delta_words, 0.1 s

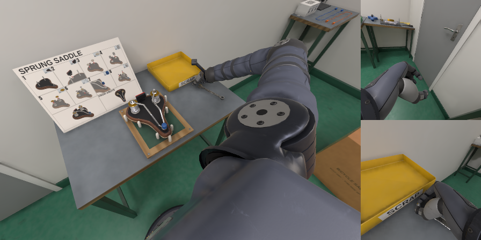R 86 602 724, -46 86 19, 38 0 93, 2, tips 16 33 125, 16 56 126, 6 43 72, -10 40 64, -21 39 57. L -566 486 6, -32 67 67, 90 0 43, 19, tips 15 -23 125, 15 -70 125, 7 -44 74, -10 -41 66, -21 -39 60. Base. Head -50 53. Camera 1417, 0 80 60, 100 0 0

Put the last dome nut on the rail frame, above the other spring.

R up 10 away 1 close 1t500508497i501494498m500500497r500500497l500500499 L right 0 open 1t500499500i499500500m500500500l500500500 B500500500 E501500
